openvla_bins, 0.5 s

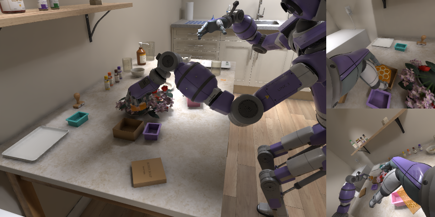R 233 -362 1063, -22 73 -64, -96 -7 26, 96, tips 15 -12 123, 21 106 124, 4 106 125, -13 107 122. L -100 -18 871, -14 66 74, 90 -23 38, 35, tips 14 -12 124, 15 -81 125, 6 -45 63, -10 -43 55. Camera 526, -2 -88 -47

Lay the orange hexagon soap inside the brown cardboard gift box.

128 128 128 128 128 128 255 128 128 128 128 128 128 128 128 128 128 128 128 100 165 150 129 131 129 54 128 128 128 128 128 128 128 128 128 128 128 128
